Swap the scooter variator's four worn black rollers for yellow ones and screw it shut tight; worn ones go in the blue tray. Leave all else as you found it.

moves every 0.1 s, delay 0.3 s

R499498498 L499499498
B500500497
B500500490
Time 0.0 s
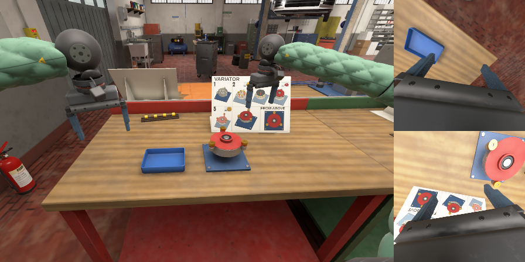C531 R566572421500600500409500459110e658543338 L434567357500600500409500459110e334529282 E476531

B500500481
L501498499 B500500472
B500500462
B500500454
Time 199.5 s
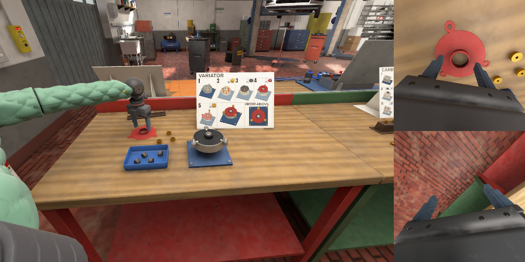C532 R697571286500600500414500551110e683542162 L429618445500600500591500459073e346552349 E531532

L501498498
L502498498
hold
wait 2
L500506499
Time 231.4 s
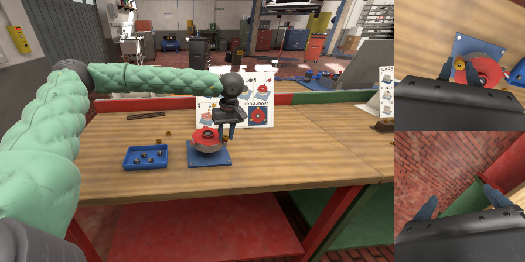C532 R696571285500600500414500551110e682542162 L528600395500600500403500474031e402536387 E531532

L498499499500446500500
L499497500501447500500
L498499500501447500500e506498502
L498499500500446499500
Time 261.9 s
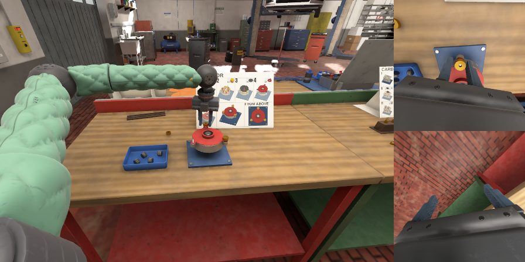C532 R696572285500600500414500551110e682542162 L509600422500600500598500480032e388539381 E531532

L498499499500446500500
L499499499500447500500
L499499499500453499468e507499503
L499499500500473499500
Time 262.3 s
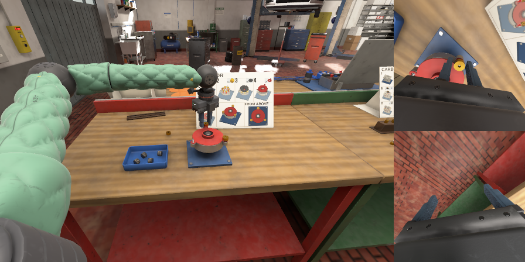C532 R696572285500600500414500551110e682542162 L509600422500600500575500566032e388537381 E531532

L498499500500492500500
hold
L499499500500507500500
L499499500500527500500
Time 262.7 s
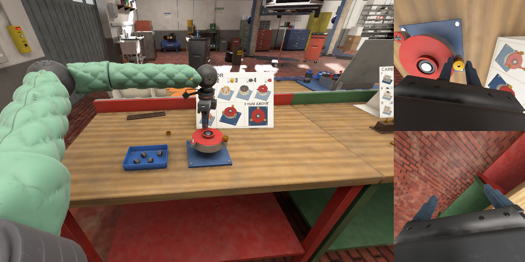C532 R696572285500600500414500551110e682542162 L509600421500600500522500598024e388536381 E531532

L499499500500546500500e505502503
L498499500500554500500
L498499500500554500500
L498499500500553500500e505503503
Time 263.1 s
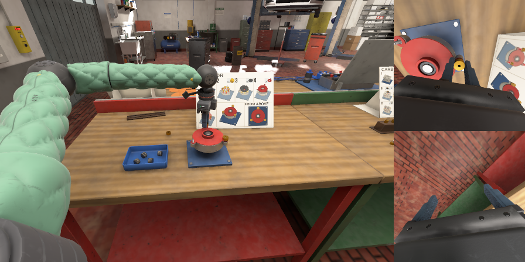C532 R696571285500600500414500551110e682542162 L509600421500600500537500593024e388537381 E531532

L498499499500554500500
L498499499500554500500
L498499499500553500500e506502503
L497499499500553500500
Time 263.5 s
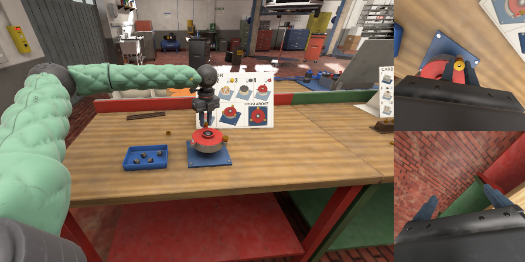C532 R696572285500600500414500551110e682542162 L509600422500600500593500537024e388538381 E531532

L497499499501554500500
L497499499501555500500e505503503
L496499500500555500500
L496499500500554501500
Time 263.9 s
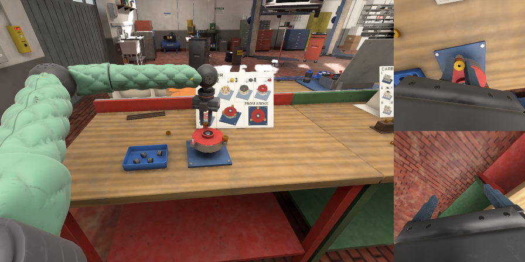C532 R696571285500600500414500551110e682542162 L509599421500600500591500458024e388539381 E531532

L496499500500553501500e505502503
L496499500500553500500e506501503
L496499501501554500500e506502503
L496499501501555500500e506502503
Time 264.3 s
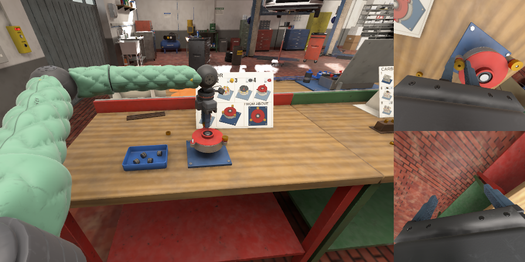C532 R696572285500600500414500551110e682542162 L509600421501600500530500405024e388541382 E531532

L496499501501555501500e505503503
L496499502501553500500e505503503
L496499502501553500500e505504503
L496499502501553500500e505504503
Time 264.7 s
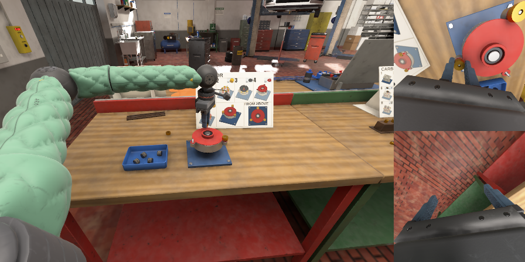C532 R696571285500600500414500551110e682542162 L509600421501600500460500408024e388541382 E531532

L496499502501554500500e506502503
L497499502501553500500e506501503
L497499502501554500500
L497499502501555499500
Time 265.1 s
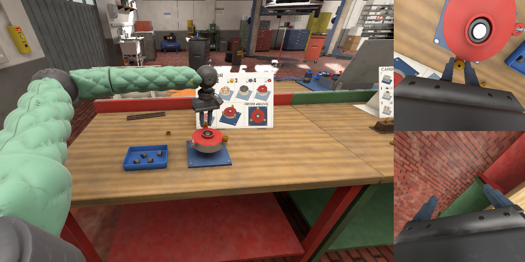C532 R696572285500600500414500551110e682542162 L509600421500600499403500476024e388542382 E531532

L497499502501551499510e504501502
L498499502501535500508
L498499502
hold
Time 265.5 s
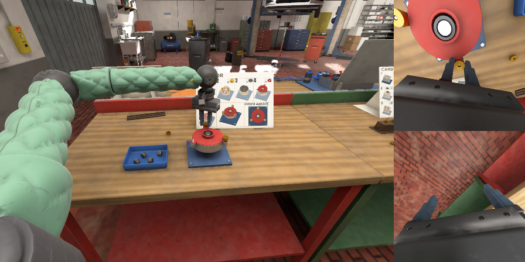C532 R696572286500600500414500551110e682542162 L509600421500600499416500554024e388544382 E531532

L499499499500500499500
hold
hold
hold
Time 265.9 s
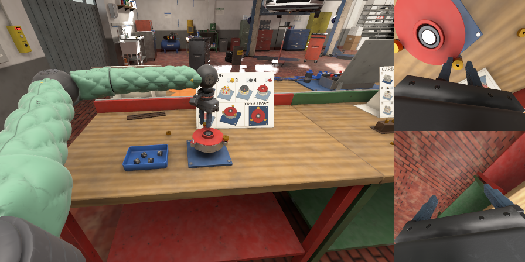C532 R696571285500600500414500551110e682542162 L509600422500600500437500577032e388543382 E531532

hold
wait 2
L498499499500478500500
L498499499500455500500
L499499500500446500500e506499503
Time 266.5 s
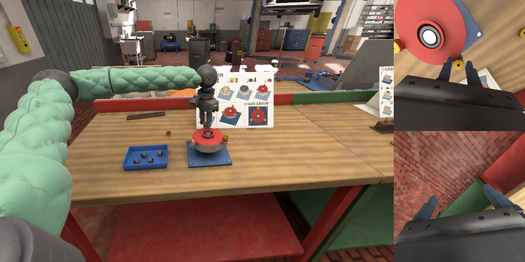C532 R696571285500600500414500551110e682542162 L509600422500600500437500577032e388543382 E531532

L499498500500446500500
L499498500500445500500e507497503
L498500499500446500500
L498499499500447500500
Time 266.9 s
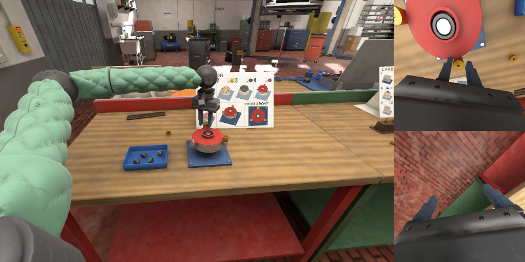C532 R696571285500600500414500551110e682542162 L509600421500600500406500535032e388543382 E531532

L499498500500447500500e504497502
L499498500500447500500
L499498499500445500500
L498500499500447500500e504499502
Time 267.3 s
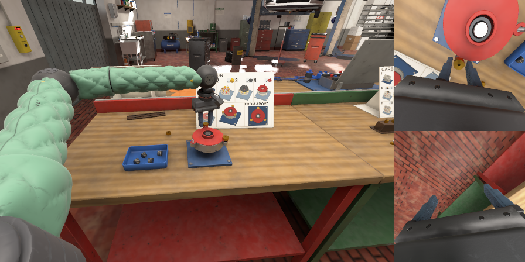C532 R696572285500600500414500551110e682542162 L509600421500600500411500454032e388542382 E531532

L498499500500447500500
L499499500500447500500
L499499500500446500500e504498502
L498499499501447500500
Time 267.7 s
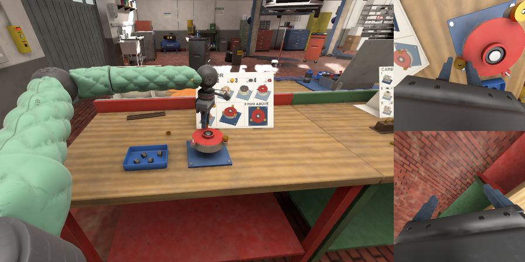C532 R696572285500600500414500551110e682542162 L509600421500600500472500404032e388541382 E531532

L498498499501445500500
L499499500500446499500e505497502
L499499500500446499500
L499498500500447500500
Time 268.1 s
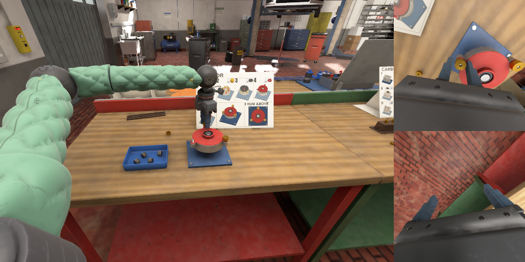C532 R696572285500600500414500551110e682542162 L509600422500600500542500409032e388540382 E531532

L499499499500446500500e507497503
L499499499500446500500
L498499500500446500500
L498499500500447500500e506499503
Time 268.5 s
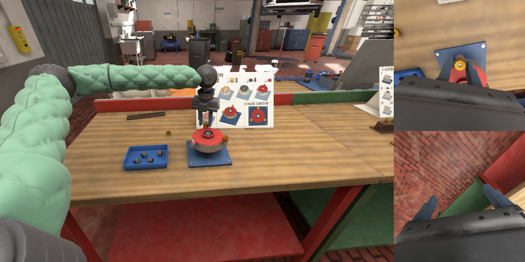C532 R696571285500600500414500551110e682542162 L509600422500600500598500478032e388539381 E531532

L498499500500447500500
L499498499500447500500e507497503
L499499499500447499468
L499498499500460499500
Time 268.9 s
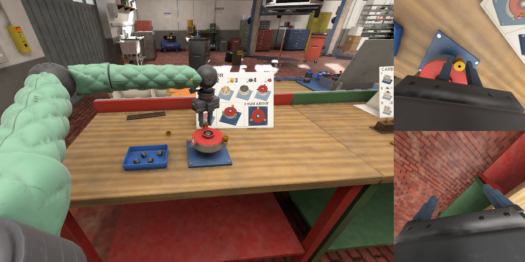C532 R696571285500600500414500551110e682542162 L509600422500600500588500548032e388538381 E531532

L498499500499482500500
hold
hold
L499499500500515500500e507498503
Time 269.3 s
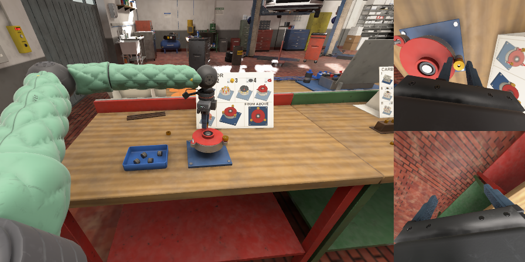C532 R696572285500600500414500551110e682542162 L509600421500600501529499596032e388537381 E531532

L499499500500537500500
L498499500500550500500
L498499500500553500500e505503503
L498499500500554500500
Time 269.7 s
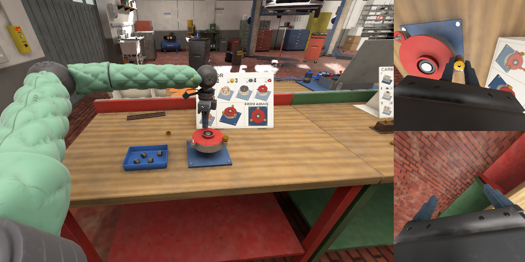C532 R696572285500600500414500551110e682543162 L509600422500600500523500597024e389537381 E531532

L498499500500554500500
L498499499500553500500e505503503
L498499499500554500500
L497499499500554500500e506501503
